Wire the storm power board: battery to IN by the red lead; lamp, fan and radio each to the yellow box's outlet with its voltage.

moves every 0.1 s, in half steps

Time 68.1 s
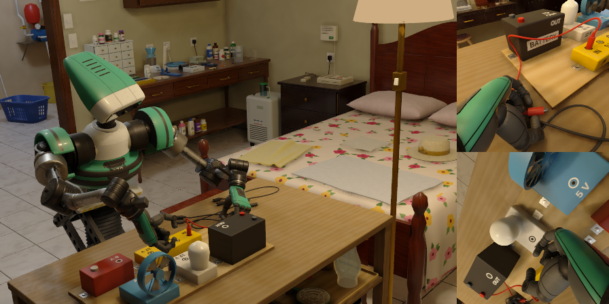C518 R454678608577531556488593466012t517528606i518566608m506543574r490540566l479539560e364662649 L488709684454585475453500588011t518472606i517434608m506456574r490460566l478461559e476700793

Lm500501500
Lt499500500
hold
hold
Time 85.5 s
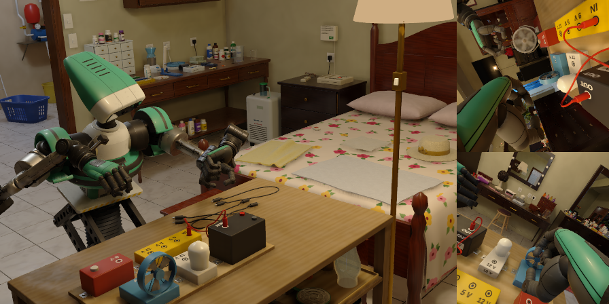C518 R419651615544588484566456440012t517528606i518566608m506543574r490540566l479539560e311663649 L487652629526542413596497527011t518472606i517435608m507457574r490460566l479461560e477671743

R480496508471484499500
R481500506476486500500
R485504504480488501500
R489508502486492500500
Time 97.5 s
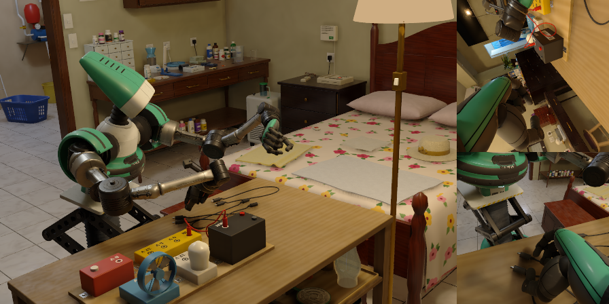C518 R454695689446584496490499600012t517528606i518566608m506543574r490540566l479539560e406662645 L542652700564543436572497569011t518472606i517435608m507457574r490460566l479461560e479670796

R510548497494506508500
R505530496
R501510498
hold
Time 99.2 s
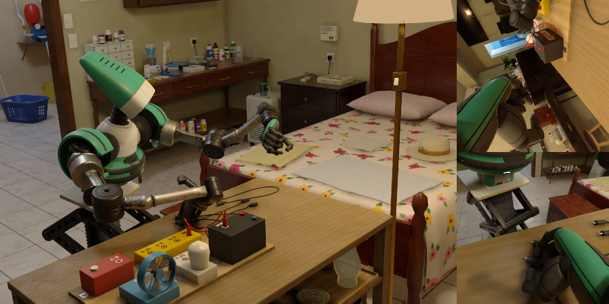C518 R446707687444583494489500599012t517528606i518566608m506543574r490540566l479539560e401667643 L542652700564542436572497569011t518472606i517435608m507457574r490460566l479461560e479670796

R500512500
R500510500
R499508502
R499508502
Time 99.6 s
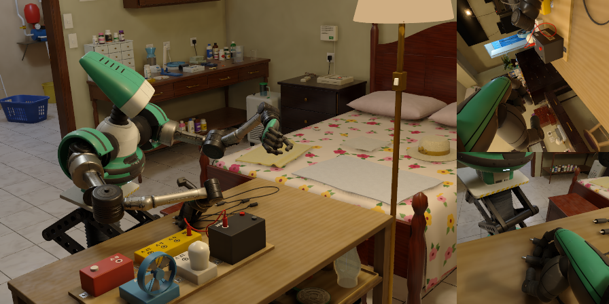C518 R446709687445583494489500599012t517528606i518566608m506543574r490540566l479539559e400667643 L542652700564542436572497569011t518472606i517435608m507457574r490460566l479461560e479670796

R498508499
R498508499
hold
Rm500500501
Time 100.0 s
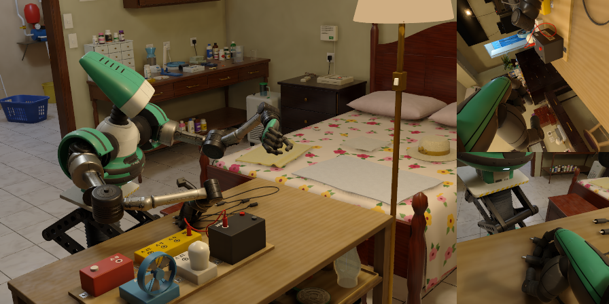C518 R447709687446584494489500599012t517528606i518566608m506543574r490540566l479539559e400667643 L542652700564542436572497569011t518472606i517435608m507457574r490460566l479461560e479670796

hold
Rt500505500i500495500
hold
Ri500499500
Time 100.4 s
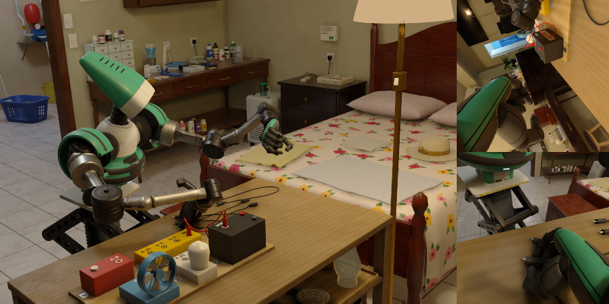C518 R447709687446584494489500599006t517532606i518563608m506543574r490540566l479539559e400667643 L542652700564542436572497569011t518472606i517435608m507457574r490460566l479461560e479671796

hold
Rt500501500
Rt500501500
Rt500502500
Rt500503500
hold
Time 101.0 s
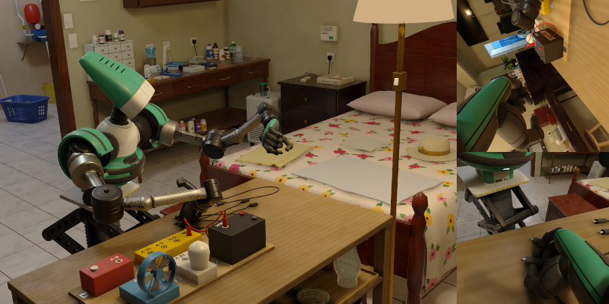C518 R447709687446584494489500599003t517536607i518564608m506543574r490540566l479539559e400667643 L542652700564542436572497569011t518472606i517435608m507457574r490460566l479461560e479670796

hold
hold
hold
Rt500501500
Rt501503497i501493497m500500499r500500499l500500499
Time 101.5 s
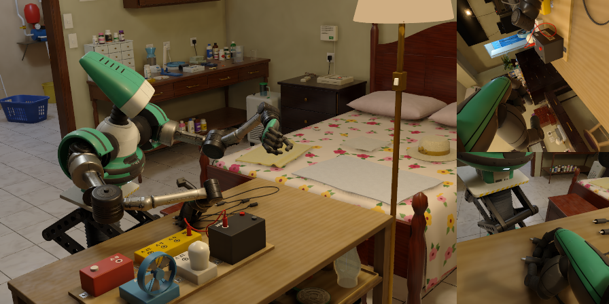C518 R447709687446584494489500599002t517537607i518564608m506543574r490540566l479539559e400667643 L542652700564542436572497569011t518472606i517435608m507457574r490460566l479461560e479670796

Rt502511493i503486493m500500497r500500497l500500498
Rt503516489i504481489l500500497
Rt502516489m500500497r500500497
Rt502517489m500500497r500500497l500500498
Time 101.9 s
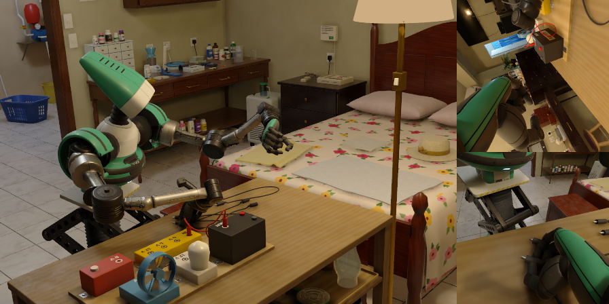C518 R447709688446584494489500599000t519537606i518561607m506543570r490540562l479539556e400667643 L542652700564542436572497569011t518472606i517435608m507457574r490460566l479461560e479670796

Rm500500497r500500497l500501498
Ri504483490m500500497r500500497l500501498
Rm500500497r500500497l500501498
R498494496 L491496491502500501500
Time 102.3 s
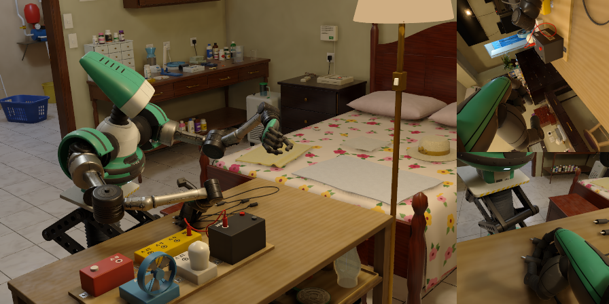C518 R447709688446584494488500599000t519538606i518561607m506543567r490540560l479540554e400667643 L542652700564542436572497569011t518472606i517435608m507457574r490460566l479461560e479670796

R497478498m500500497r500501497l500501498 L478488479506502502500
R485462497501500498500 L459484464509504501500
R464454499505496489500t501513491i503486492m500501498l500501498 L445488454513504502500
R447456495507494480500t500509494i502490495m500501498r499501498l500501498 L432496444516504502500
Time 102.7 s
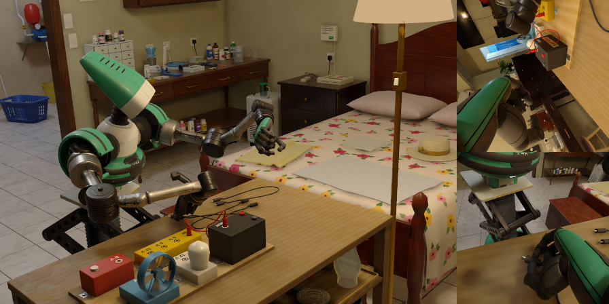C518 R442702687450586494487499599000t519538606i518561607m506544564r490541557l479542552e397665640 L533650692561548438574493567011t518472606i517435608m507457574r490460566l479461560e479668792

R443460484511492474500t500507496i502492497 L425500437518506503500
R448466476513490468500t500509495i501490495m500501499r499502499 L421506432518506503500
R455470470514490466500t501511493i502488494 L422510430518506503500
R461472468514490466500t501510494i502489495 L421512432518506503500
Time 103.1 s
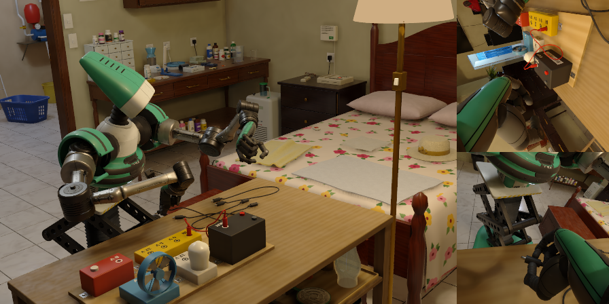C518 R433695682472596500479494598000t519537606i518560607m506545562r490543555l478542550e380661635 L517652678558557442576486563011t518472606i517435608m507457574r490460566l479461560e477664783

R468474463514490466500t500508495i501491496 L421512432518506503500
R474476460513488465500t500507496i501492496 L420514433518506503500e483466451
R480478456513488465500 L421518435517506504500e486452461
R485480455514490466500 L429522440517506504500e484448467
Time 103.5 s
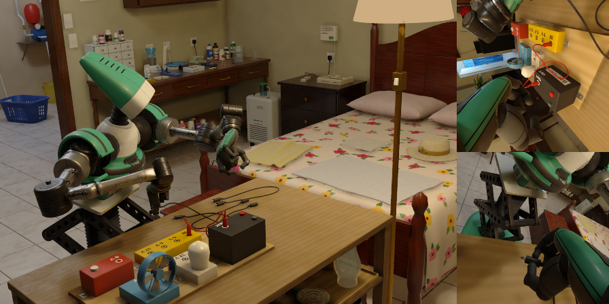C518 R429690674497600508470491595001t519537606i518560607m506545562r490543556l478542550e363656633 L501656665555566448579480558011t518472606i517435608m507457574r490460566l479461560e474656773

R492480453514490466500 L439522447515506503500e481450467
R497484452511490466500 L450524457510504503500e482464473
R504486449511488466500 L463526469506504502500e488476482
R509486445513488465500 L478520482504502501500e493486490
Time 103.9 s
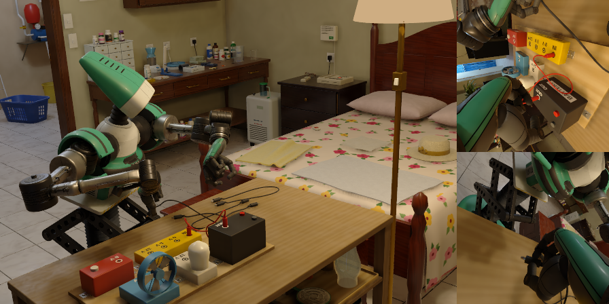C518 R429687665518597517461491592001t519537606i518560607m506545562r490543556l478542550e353652634 L492660657553570451581477554011t518472606i517435608m507457574r490460566l479461560e470648767

R515488444513488465500 L492512494
R522490442513490465500
R528492439513490465500t500509495
R535494437513490465500t500508496
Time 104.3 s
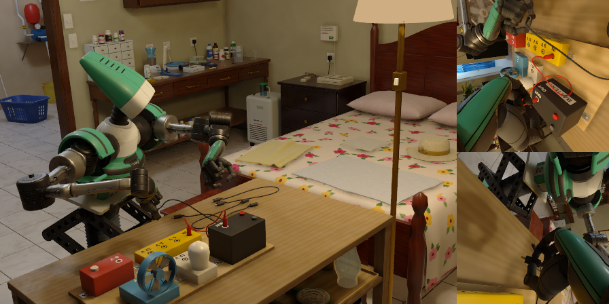C518 R434685653540587528452493588001t519537606i518560607m506545562r490543556l478542550e350651635 L491662656553570452581476554011t518472606i517435608m507457574r490460566l479461560e470647766

R542496437513488465500t500510495i502491495
R548500439511490466500t500512493i502489494
R552506444509492470500t501513492i503487493
R551510455506494477500t501515490i503485491e552518495
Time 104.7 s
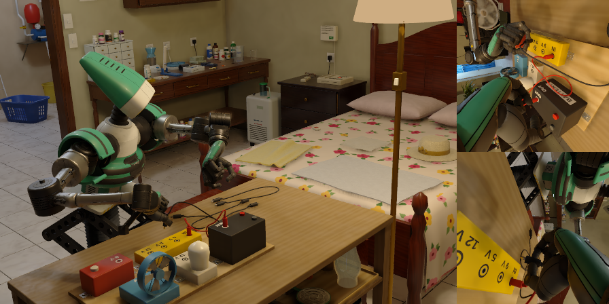C518 R446685640558571540445498583001t518537606i520560608m506545562r490543556l478542550e359655634 L491662656553570452581476554011t518472606i517435608m507457574r490460566l479461560e470647766

R546514466503496485500t502517489i503484490e551512497
R534512480501498491500t502518488i501483489
Ri502482489
R504502501t501517489i503484490
